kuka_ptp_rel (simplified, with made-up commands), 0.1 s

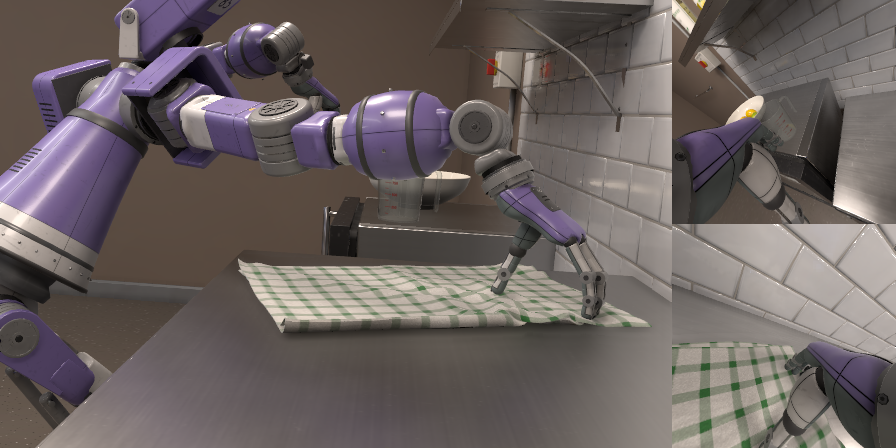R joints -18 81 73 35 62 -64 9, 206 -861 928, -2 5 -100, 30 -95 -5, 96, tips 15 -12 123, 21 106 124, 4 107 124, -13 107 122. L joints 140 8 -82 101 73 -99 91, 475 -95 1074, 0 0 -100, -100 0 0, 96, tips 15 12 123, 21 -106 124, 4 -106 125, -13 -107 122. Torso joints 358. Camera -613 -1390 1144, 66 74 -15, 75 -66 6

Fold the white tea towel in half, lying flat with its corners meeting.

R: PTP_REL {A1 -0.01, A2 -0.03, A3 0.05, A4 0.06, A5 -0.05, A6 -0.03, A7 0.03}
R: SET_middle({middle_x 0.2, middle_y -1.3, middle_z 0.1})
